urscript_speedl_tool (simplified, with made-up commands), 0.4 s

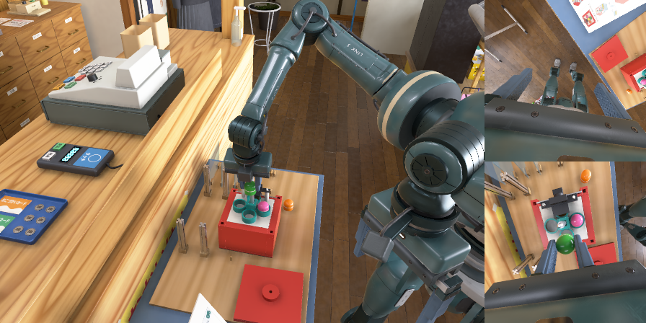R 26 641 734, 8 96 26, 98 -2 -22, 30. L 205 428 295, 0 100 0, -42 0 91, 110. Base. Camera 876, 0 61 79, 100 -1 0

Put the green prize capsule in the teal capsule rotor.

right: speedl(in_tool([-0.031, -0.003, 0.114, 0.00, 0.00, 0.00]), a=5)
right: rq_move(254)
left: speedl(in_tool([0.000, 0.000, 0.000, 0.00, 0.00, 0.00]), a=5)
left: rq_move(0)
set_base([0.000, 0.000, 0.000])
